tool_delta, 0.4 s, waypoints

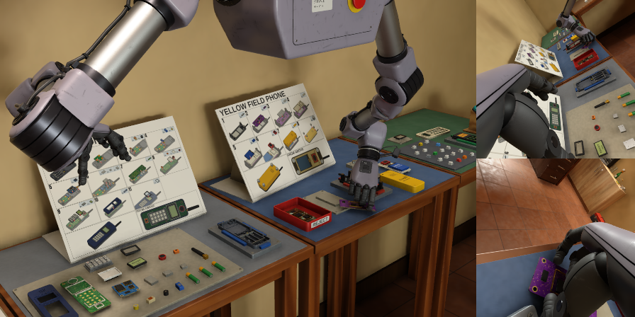R 348 764 1547, -12 99 1, -21 -1 -98, 25, tips 15 19 109, 23 74 110, 5 44 74, -11 40 66, -27 37 59. L -307 474 1188, 14 98 11, -64 17 -75, 96, tips 15 12 123, 26 -105 124, 5 -106 125, -16 -106 122, -40 -102 103. Base. Camera 767, -1 36 93, 100 3 0

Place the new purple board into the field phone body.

R500500500500500500493t501505499i500496498m500500497r500500497l500500497 Lt500500500m500500500 B500500500
